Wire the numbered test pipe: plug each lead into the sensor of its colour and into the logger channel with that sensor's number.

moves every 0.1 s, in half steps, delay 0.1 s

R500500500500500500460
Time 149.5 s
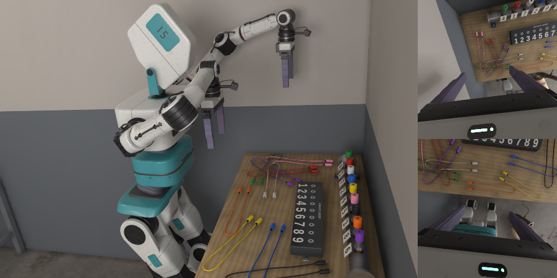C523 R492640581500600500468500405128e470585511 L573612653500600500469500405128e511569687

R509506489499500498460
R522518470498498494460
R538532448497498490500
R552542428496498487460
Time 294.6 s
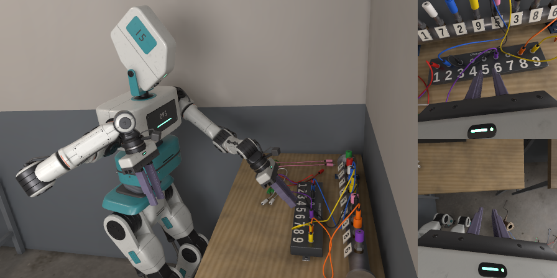C523 R443654506522597489454500411027e362618494 L555697552553583486476499403027e499662630

L463500550504460547500
L464502549501460547500
L465502547497460547500
L465500547492460547500
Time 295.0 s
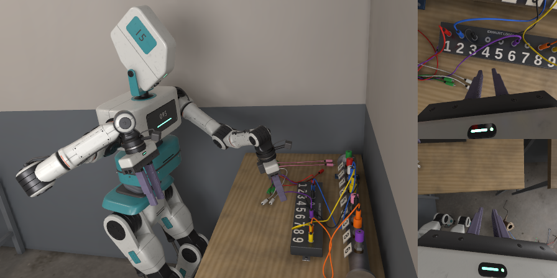C523 R443654506522597489454500411027e362618494 L547697563522598501507499400027e500655625

L467500546489458546500e521506528
L467502541487458545500e536510554
L469504540484460544500e539518574
L471506539479460542500e523536578
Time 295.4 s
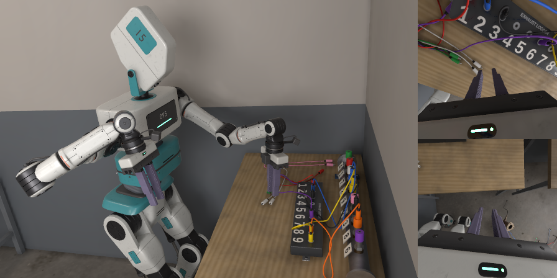C523 R443654505522597489454500411027e362618494 L539697572488599494538499408027e505656632

L472510534475460539500e506552578
L478516527475464535500e498552577
L483520520477470530500e494546572
L489522510480476523500e492534560
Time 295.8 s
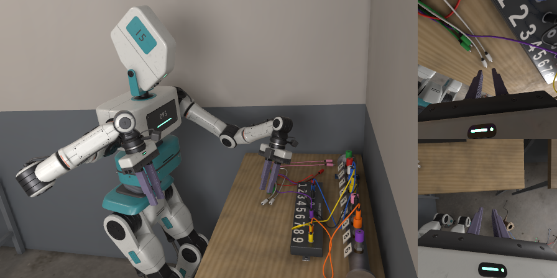C523 R443654506522597489454500411027e362618494 L533699580465589470564499423027e507666649

L494524501486482516500e493524544
L497516499493490508500
hold
hold
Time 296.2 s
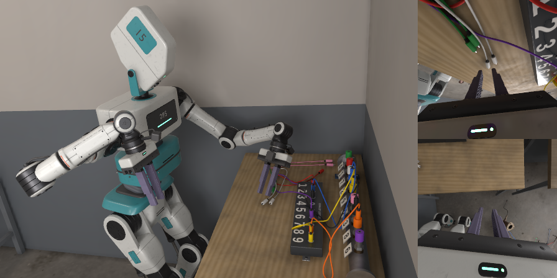C523 R443654506522597489454500411027e362618494 L532703581459580456574500433027e506672659

hold
L489512487500498500500
L479524477500496500500
L481534480
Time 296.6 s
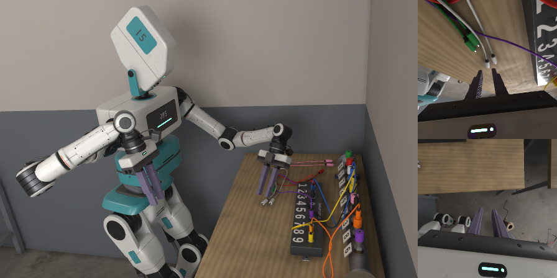C523 R443654506522597489454500411027e362618494 L530705579460580455575500434027e505672659

L494534492499498498500
L503524505
L511510513
L514502515
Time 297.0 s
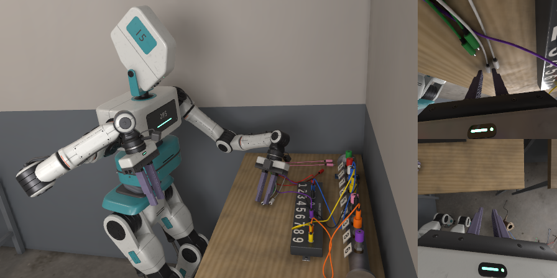C523 R443654506522597489454500411027e362618494 L529711578461580454576500435027e502675659

L514500515
L507502510
L502504504
hold
